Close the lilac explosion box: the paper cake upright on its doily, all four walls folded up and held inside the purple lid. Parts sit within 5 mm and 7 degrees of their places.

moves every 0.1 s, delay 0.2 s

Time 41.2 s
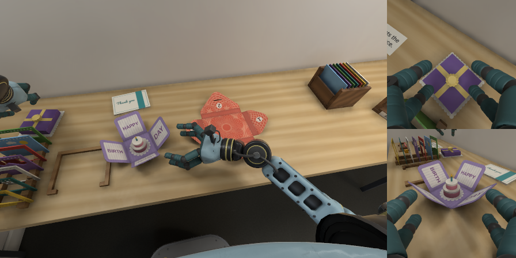C554 R489619320407524526527500596084t519450631i519550631m481550631r481450631e594612250 L364608351452574547569500572048t519532631i519468631m481468631r481532631e382576250 E489554

L496516506496501496500
L493528509495501495500
L492536511495501495500
L492537509
L494534507
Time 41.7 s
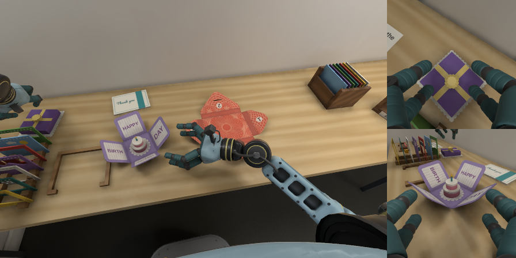C554 R489618320407524526527500596084t519450631i519550631m481550631r481450631e593612251 L362613353455578544570500572048t519532631i519468631m481468631r481532631e383577252 E489554

L496527504e506506507
L497520502e504504505
L498512501e502501503
hold
hold
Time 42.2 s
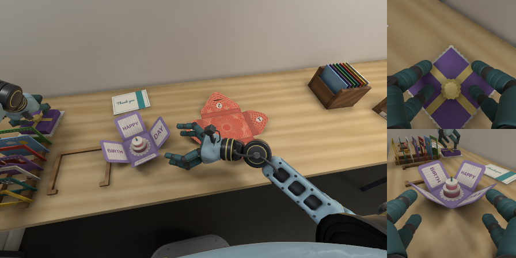C554 R489618320407524526527500596084t519450631i519550631m481550631r481450631e594612250 L360625356457580542570500571048t519532631i519468631m481468631r481532631e387580256 E489554

Lt500494500i500506500m500506500r500494500
Lt500488500i500512500m500512500r500488500
Lt500488500i500512500m500512500
Lt500498500i500505500m500505500r500495500
Lt500495499i500507499m500506499r500493499
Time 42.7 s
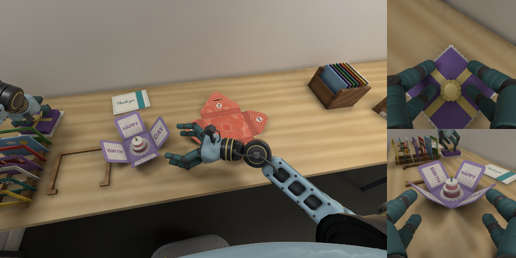C554 R489618320407524526527500596084t519450631i519550631m481550631r481450631e593612251 L359626356457580542570500571030t519523631i519477631m481477631r481524631e387580256 E489554

Lt500493498i500510497m500511497r500489497
Lt500490497i500513496m500514496r500486496
hold
Lt500495499i500507498m500513496r500488496
hold
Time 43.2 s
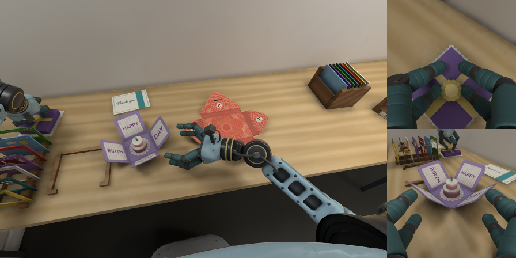C554 R489618320407524526527500596084t519450631i519550631m481550631r481450631e593612251 L359626356457580542570500571008t519513629i519489628m481480631r481520630e387580256 E489554

hold
Lt500506503i500490504m500502501r500498501
Lr500497501
Lt500506502m500503500
Lr500496500
Lm500505499
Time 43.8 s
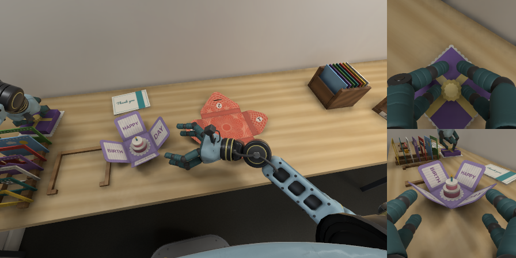C554 R489618320407524526527500596084t519450631i519550631m481550631r481450631e593612251 L359626356457580542570500571012t519515631i519487630m481480632r481520631e387580256 E489554

Lm500506499r500496499
L500495499t500497499i500504499m500507498r500493498
L500484500t500493498i500509497m500512496r500489496
L500470500t500492497i500511496m500514495r500486495
L502457499t500493498i500511496m500515495r500485495
L504447498501501500500t500497499i500505498m500513495r500487495
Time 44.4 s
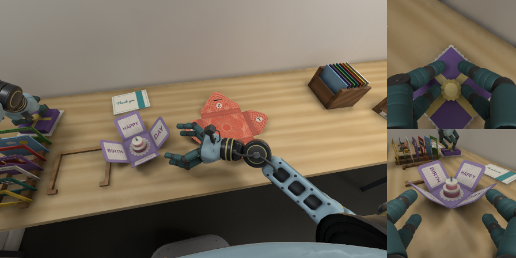C554 R489618320407524526527500596084t519450631i519550631m481550631r481450631e594612250 L360624356457580542570500571010t519513630i519487630m481480632r481519632e387580256 E489554

L506438498501502499500i500503499m500515495r500485495
L510434497502505498500t500501500i500499500m500513495r500487495
L517433495503508496500t500499500i500501500m500515495r500485495e491479496
L526444492504512494500i500502499
L535462490505516491500
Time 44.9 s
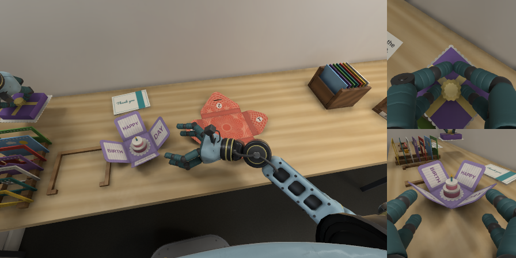C554 R489618320407524526527500596084t519450631i519550631m481550631r481450631e594612250 L361602355459580545572498569000t519510629i519494627m481480631r481519631e384574256 E489554

L541480488505519488500t500499499
L544492488505521487500
L544498488505522487500
L545500488505522486500
L545500488505522486500
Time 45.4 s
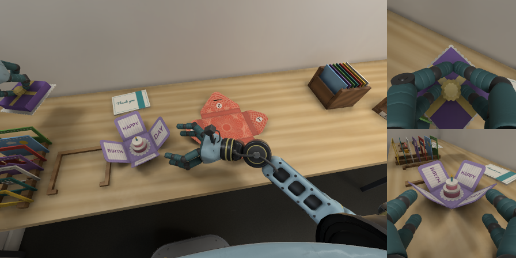C554 R489618320406524526527500596084t519450631i519550631m481550631r481450631e594612251 L376590352481580557585484551000t519509628i519494627m481480631r481519631e380570249 E489554

L546500488506522486500
L545500488506522486500
L545501489506521486500
L545501489505521486500
L546501489505522486500e499503492
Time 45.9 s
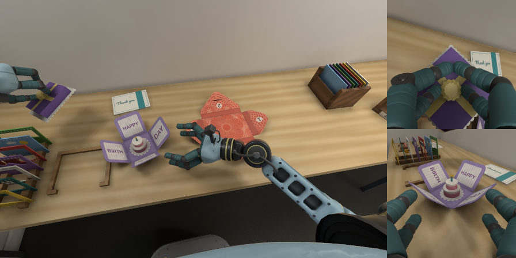C554 R489619320407524526527500596084t519450631i519550631m481550631r481450631e594612251 L394590348513576564591466523000t519509628i519495627m481480631r481519631e378571241 E489554

L546502489504522486500e501506496
L546504489503522486500
L545507489500522486500
L543509490498521487500
L538509492497519488500
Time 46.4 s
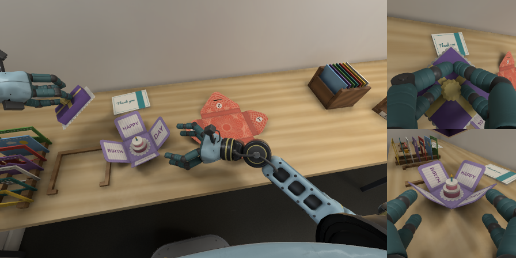C554 R489618320407524526527500596084t519450631i519550631m481550631r481450631e593612251 L412591344544568559586449494000t519509628i519495627m481480631r481519631e377573238 E489554

L531508493497515491500
L522505495497510494500
hold
L506500498499503498500
L502500498500501499500
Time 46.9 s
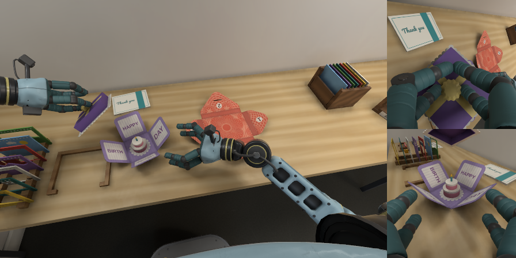C554 R489619320407524526527500596084t519450631i519550631m481550631r481450631e593612251 L425594341564562545576438479000t519509628i519495627m481480631r481519631e380579242 E489554

hold
hold
hold
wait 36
R503505498500501500500 L501506500
R504510497 L500515500
